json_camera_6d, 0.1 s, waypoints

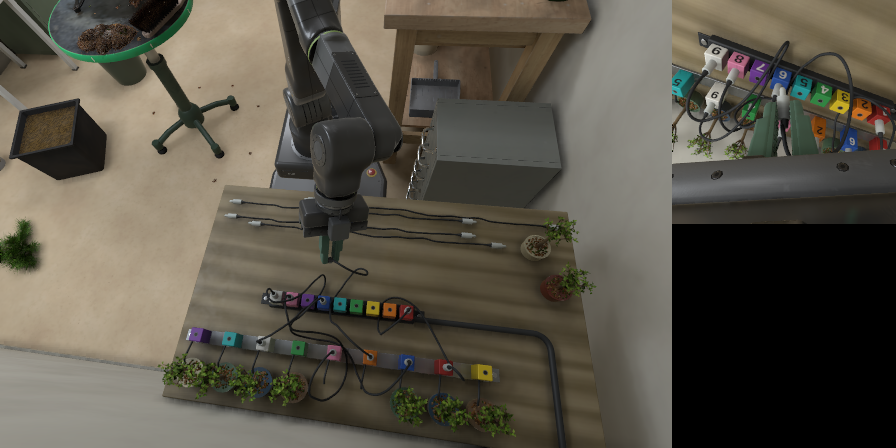R -12 59 636, -8 77 64, 96 -12 26, 11. Base. Camera 740, -7 -41 -91
{"arm": {"position": [-0.012, 0.059, 0.636], "rotation": [-0.273, -0.629, 0.728, 0.959, -0.118, 0.258], "gripper": 0.011}, "base": [0.000, 0.000, 0.000]}

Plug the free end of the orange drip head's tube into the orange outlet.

{"arm": {"position": [0.087, 0.108, 0.613], "rotation": [0.067, -0.408, 0.911, 0.997, 0.068, -0.043], "gripper": 0.000}, "base": [0.000, 0.000, 0.000]}
